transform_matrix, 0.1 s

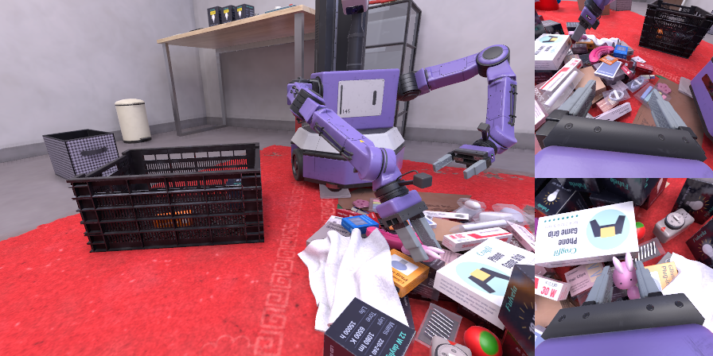R 787 -165 119, 60 28 -75, 42 -91 0, 41. L 492 144 176, 18 -91 -36, -98 -17 -7, 94. Camera 1198 -544 461, -93 12 -34, 14 99 -4
right matrix: 0.687 0.417 0.595 0.787 0.313 -0.909 0.275 -0.165 0.656 -0.003 -0.755 0.119; gripper: 0.041
left matrix: 0.000 -0.983 0.185 0.492 -0.368 -0.172 -0.914 0.144 0.930 -0.068 -0.362 0.176; gripper: 0.094

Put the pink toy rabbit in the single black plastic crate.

right matrix: 0.688 0.418 0.593 0.780 0.314 -0.908 0.277 -0.166 0.655 -0.004 -0.756 0.154; gripper: 0.028
